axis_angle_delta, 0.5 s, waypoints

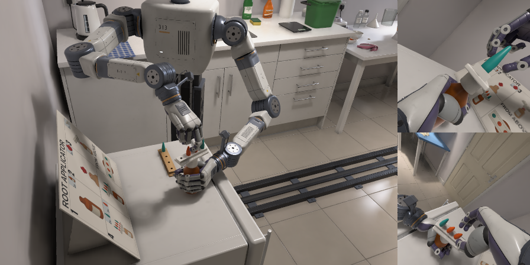R 568 153 1050, 4 1 -100, 54 84 3, 26, tips 15 26 124, 24 67 125, 6 67 125, -10 40 65, -21 39 59. L 575 118 921, 28 -96 -6, -96 -28 -5, 0, tips 16 -35 121, 20 -54 122, 5 -45 120, -12 -48 119, -28 -61 108. Base. Camera 1333 311 1638, -81 -14 -57, -19 98 3

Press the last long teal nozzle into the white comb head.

right position: 0.0 0.0 1.1; rotation: -0.66 0.66 0.35 0.1; gripper: 2.7; thumb: 0.0 -0.1 0.1; index: 0.0 0.1 0.0; middle: 0.0 0.0 0.0; ring: 0.0 0.0 0.1; little: 0.0 0.0 0.1
left position: 0.0 0.0 -0.4; rotation: -0.70 0.71 -0.02 0.5; thumb: -0.1 -2.4 -0.9; index: 0.0 1.2 -0.4; ring: 0.1 0.1 0.0; little: 0.2 0.3 -0.1
base: 0.0 0.0 0.0
